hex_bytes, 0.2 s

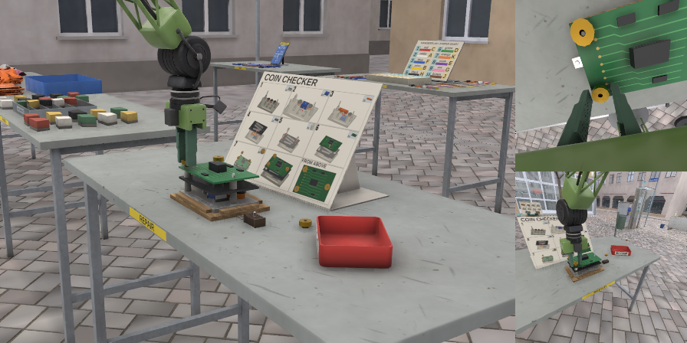R -159 312 1337, 0 100 0, 54 0 -84, 32. Base. Camera 1245, 0 24 97, 100 0 0

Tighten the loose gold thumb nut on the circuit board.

7FF80080B800800ACADFD800800800
